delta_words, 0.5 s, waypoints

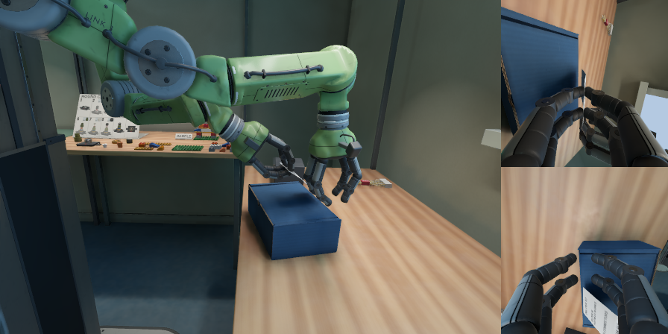R 183 229 536, 11 99 3, -97 12 -21, 21, tips 19 -19 147, 18 18 147, -18 18 147, -18 -18 146. L 90 193 616, 79 59 19, 57 -81 13, 0, tips 18 5 146, 18 -6 146, -18 -7 146, -18 4 146. Base. Camera 367, 1 30 95, 100 -2 0

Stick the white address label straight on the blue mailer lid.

R left 12 down 9 away 31 tipleft 1 close 1i500500500m500500500r500500500 L left 21 down 48 near 4 ccw 1t500486493i500521488m500517491r500484492 B500500500
